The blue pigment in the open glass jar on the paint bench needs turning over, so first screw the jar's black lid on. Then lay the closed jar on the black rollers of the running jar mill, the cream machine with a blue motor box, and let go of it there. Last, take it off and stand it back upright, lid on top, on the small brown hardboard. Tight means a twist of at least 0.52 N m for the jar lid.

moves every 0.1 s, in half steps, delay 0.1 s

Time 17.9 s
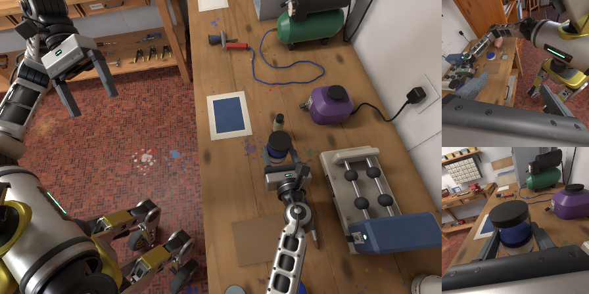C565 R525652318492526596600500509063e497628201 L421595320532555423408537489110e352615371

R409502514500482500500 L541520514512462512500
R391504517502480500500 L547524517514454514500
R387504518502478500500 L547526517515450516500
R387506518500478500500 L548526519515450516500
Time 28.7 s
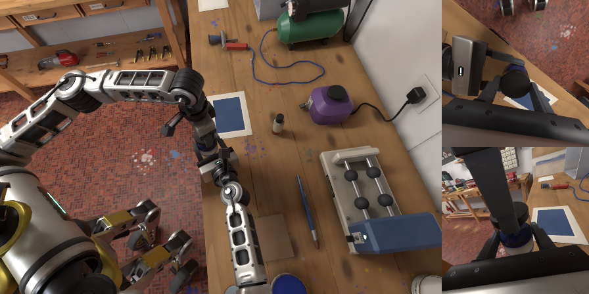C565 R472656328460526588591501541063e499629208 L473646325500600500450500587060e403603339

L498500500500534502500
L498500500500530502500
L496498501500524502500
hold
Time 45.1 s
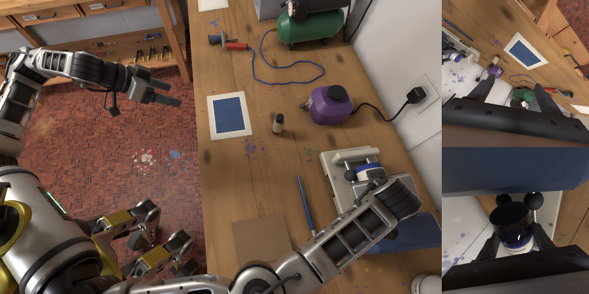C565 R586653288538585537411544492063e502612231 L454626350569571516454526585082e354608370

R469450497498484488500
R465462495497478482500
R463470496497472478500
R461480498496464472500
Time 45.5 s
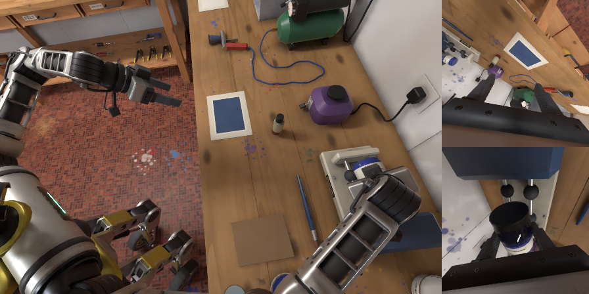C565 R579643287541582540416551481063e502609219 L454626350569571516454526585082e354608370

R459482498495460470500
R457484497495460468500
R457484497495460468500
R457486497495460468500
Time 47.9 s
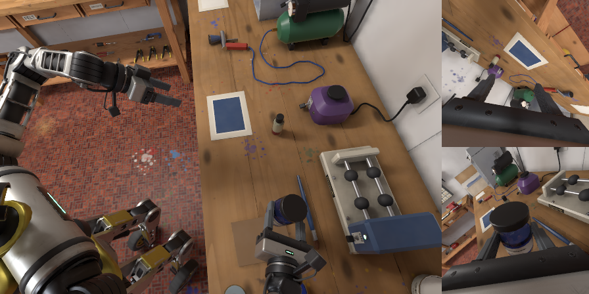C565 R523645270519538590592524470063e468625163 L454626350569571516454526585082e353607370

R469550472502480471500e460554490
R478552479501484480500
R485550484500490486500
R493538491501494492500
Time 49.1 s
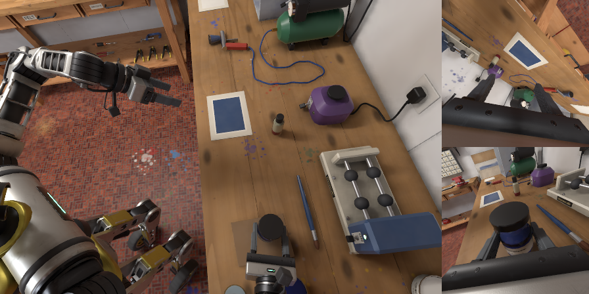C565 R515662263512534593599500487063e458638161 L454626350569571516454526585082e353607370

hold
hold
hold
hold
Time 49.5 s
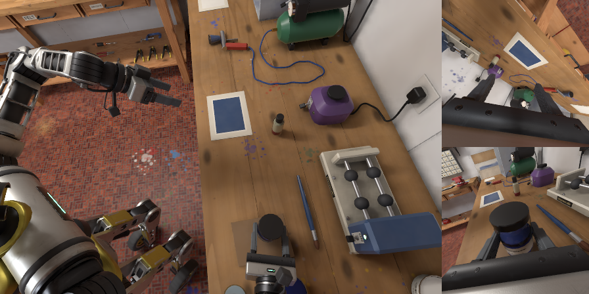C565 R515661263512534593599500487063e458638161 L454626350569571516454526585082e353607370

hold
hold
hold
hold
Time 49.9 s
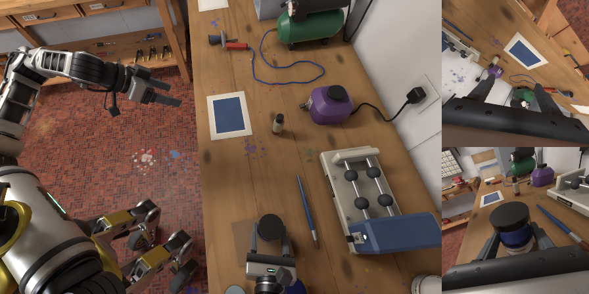C565 R515661263512534593599500487063e458638161 L454626350569571516454526585082e353607370

hold
hold
hold
hold
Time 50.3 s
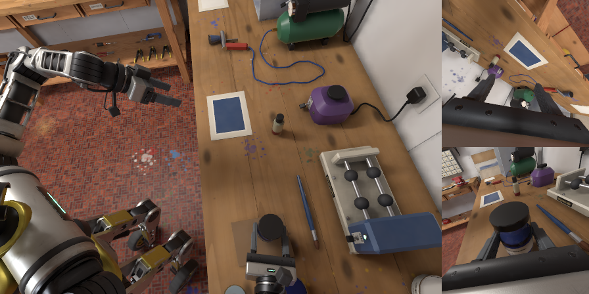C565 R515661263512534593599500487063e458638161 L454626350569571516454526585082e353607370

hold
hold
hold
hold
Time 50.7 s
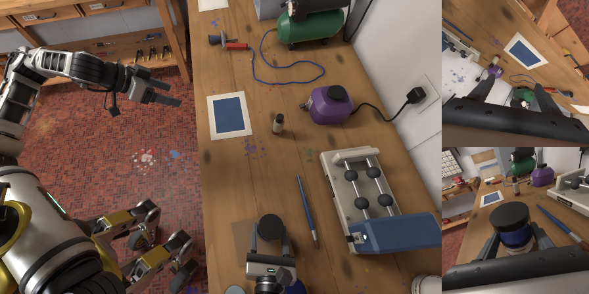C565 R515661263512534593599500487063e458638161 L454626350569571516454526585082e353607370

hold
hold
hold
hold
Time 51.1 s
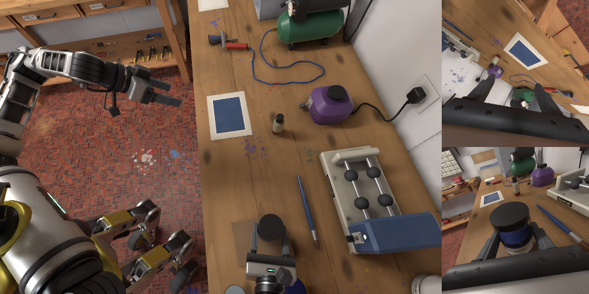C565 R515661263512534593599500487063e458638161 L454626350569571516454526585082e353607370

hold
hold
hold
hold
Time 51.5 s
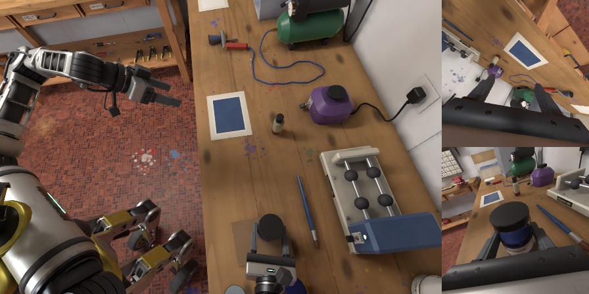C565 R515661263512534593599500487063e458638161 L454626350569571516454526585082e353607370

hold
hold
hold
hold
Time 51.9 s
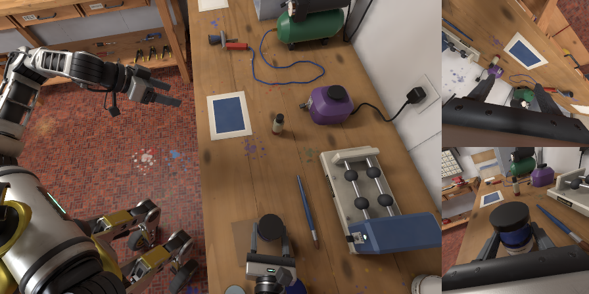C565 R515661263512534593599500487063e458638161 L454626350569571516454526585082e353607370

hold
hold
R500504500
R500508500
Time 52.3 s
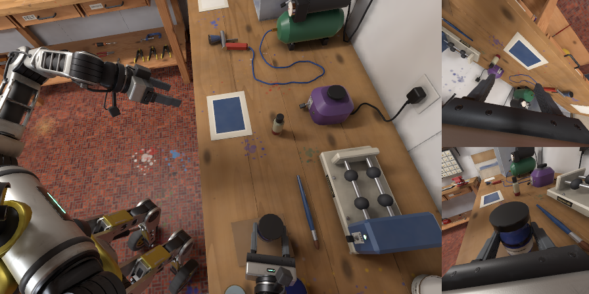C565 R515661263512534593599500487063e458638161 L454626350569571516454526585082e353607370

R500510500
R500510498
R500510498
R500510500
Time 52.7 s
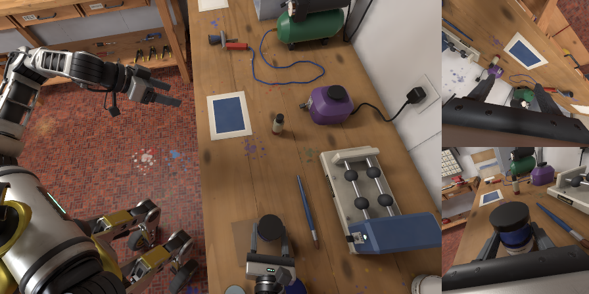C565 R515663263512534593599500487063e458638161 L454626350569571516454526585082e353607370

R500508500
R498508500
R500508500
R500508500
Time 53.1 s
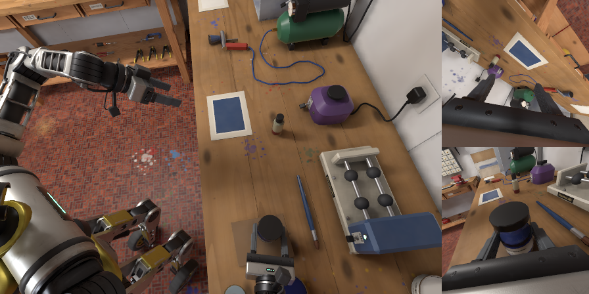C565 R515666263512534593599500487063e458639161 L454626350569571516454526585082e353607370

R500508500
R500500500500500500500
hold
hold
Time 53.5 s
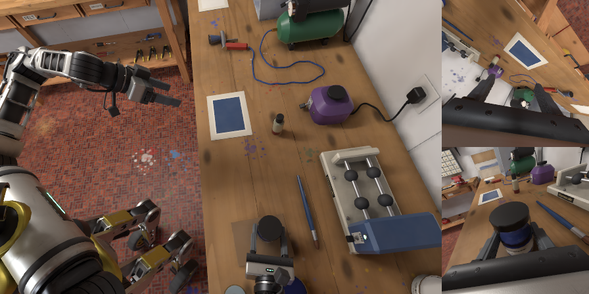C565 R515666263512533594599500487063e457640161 L454626349569571516454526585082e353607370

hold
hold
hold
hold
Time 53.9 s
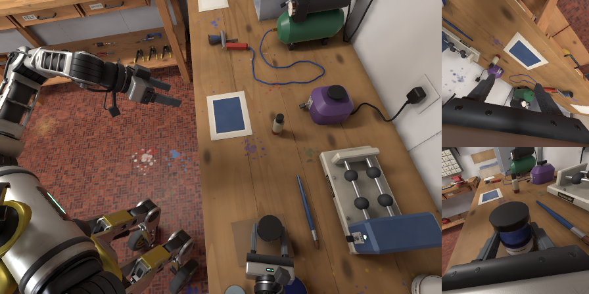C565 R515666263512533594599500487063e458640161 L454626350569571516454526585082e353607370

hold
hold
hold
hold
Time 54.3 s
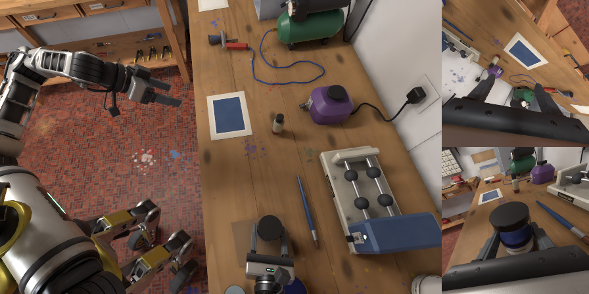C565 R515666263512533594599500487063e458640161 L454626350569571516454526585082e353607370

hold
hold
R500500500498500500523
hold
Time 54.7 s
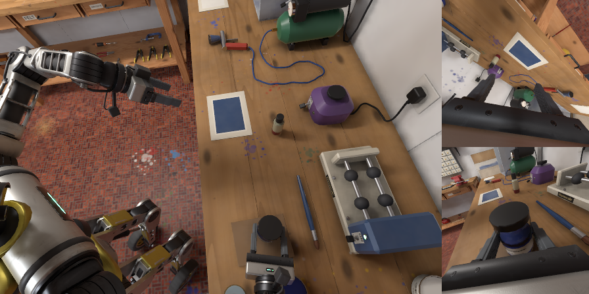C565 R515666263512533594599500487063e458640161 L454626350569571516454526585082e353607370

hold
hold
R499498496
R498492488
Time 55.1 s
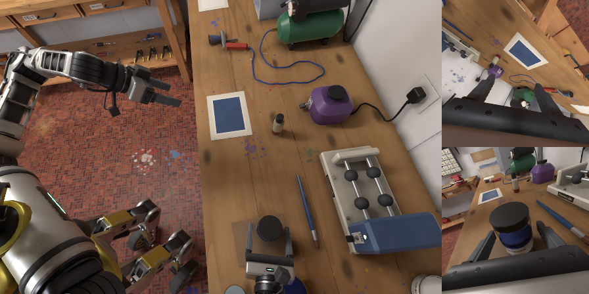C565 R515666263512534593599500487086e458639161 L454626350569571516454526585082e353607370

R496480476498500500500
R494462464496498501500
R495444456492498501500
R495430456486498502500
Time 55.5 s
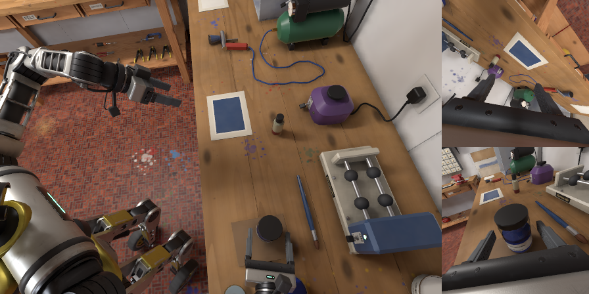C565 R515663260512535593599500487086e454637159 L454626350569571516454526585082e353607370

R494422462480496501500e496464490
R495416470476494502500
R496420476478494503500
R497440484484496503500
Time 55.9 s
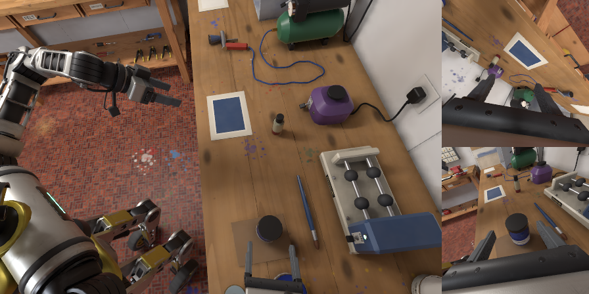C565 R513646250509548587600500490086e453629157 L454626350569571516454526585082e353607370

R498464490490498502500
R499484496
hold
R500500500500500500500
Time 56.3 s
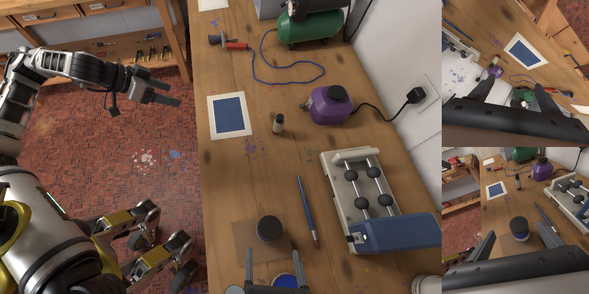C565 R513637247507555583600500492086e456625157 L454626350569571516454526585082e353607370

hold
hold
hold
hold
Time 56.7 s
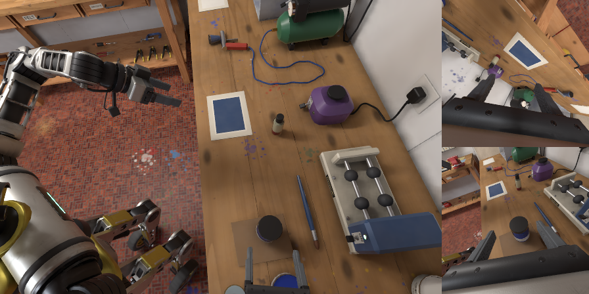C565 R513637247507555583600500492086e456625157 L454626350569571516454526585082e353607370

hold
hold
hold
hold
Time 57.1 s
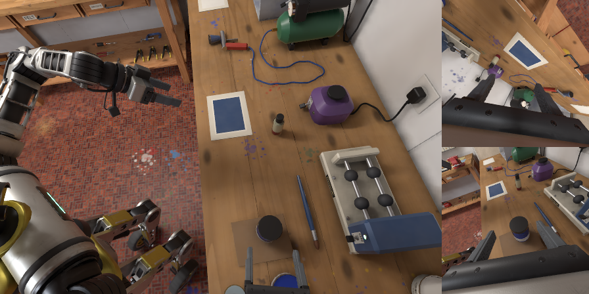C565 R513637247506555583600500492086e456625157 L454626350569571516454526585082e353607370

hold
hold
hold
hold
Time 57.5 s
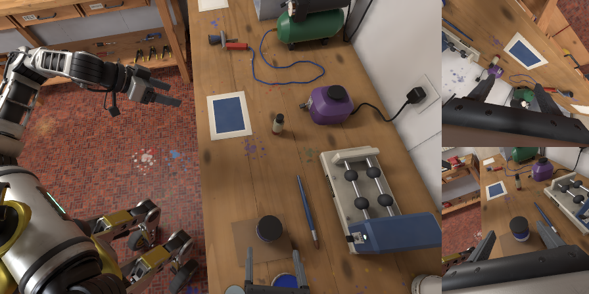C565 R513637247507555583600500492086e456625157 L454626350569571516454526585082e353607370

hold
hold
hold
hold
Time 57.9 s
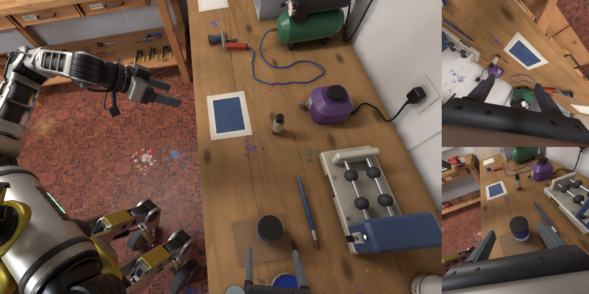C565 R513637247507555583600500492086e456625157 L454626350569571516454526585082e353607370

hold
hold
hold
hold
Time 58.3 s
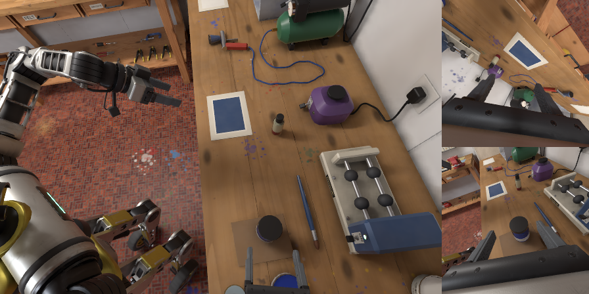C565 R513637247507555583600500492086e456625157 L454626350569571516454526585082e353607370

hold
hold
hold
hold
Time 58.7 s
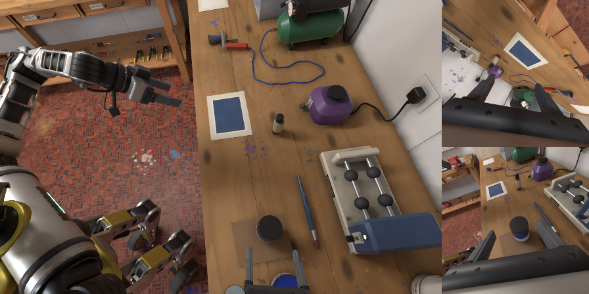C565 R513637247507555583600500492086e456625157 L454626350569571516454526585082e353607370

hold
hold
hold
hold
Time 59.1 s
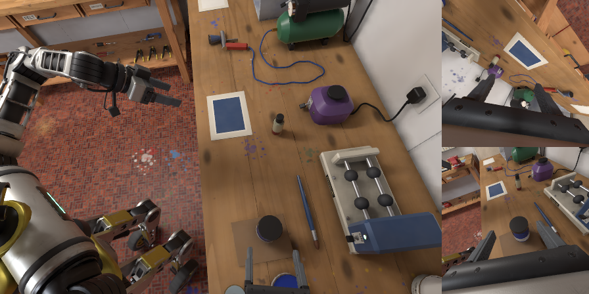C565 R513637247507555583600500492086e456625157 L454626350569571516454526585082e353607370

hold
hold
hold
hold
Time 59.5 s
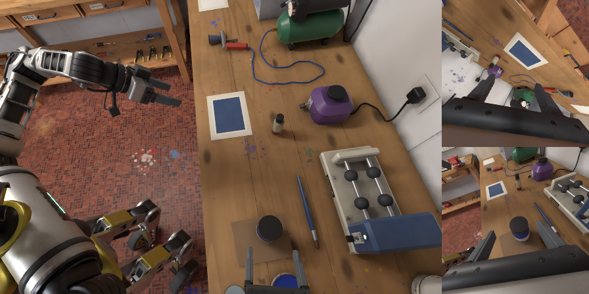C565 R513637247507555583600500492086e456625157 L454626350569571516454526585082e353607370

hold
hold
hold
hold
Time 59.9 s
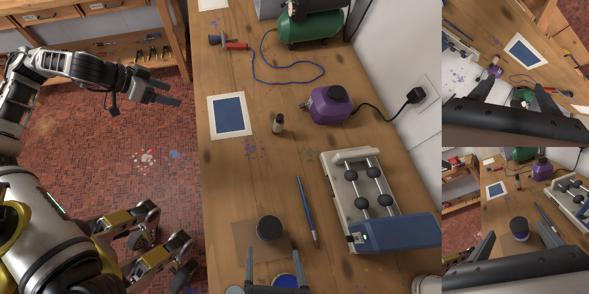C565 R513637247507555583600500492086e456625157 L454626350569571516454526585082e353607370

hold
hold
hold
hold
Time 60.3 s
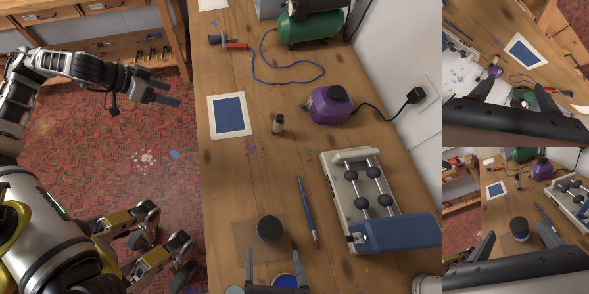C565 R513637247507555583600500492086e456625157 L454626350569571516454526585082e353607370

hold
hold
hold
hold
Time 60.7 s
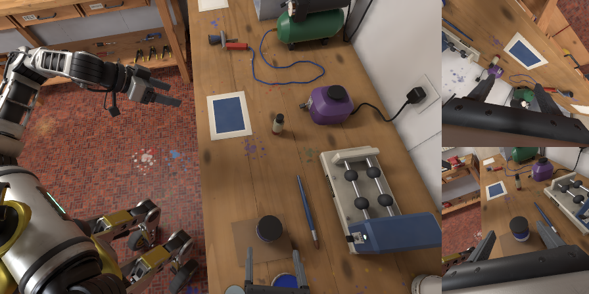C565 R513637247507555583600500492086e456625157 L454626350569571516454526585082e353607370

done
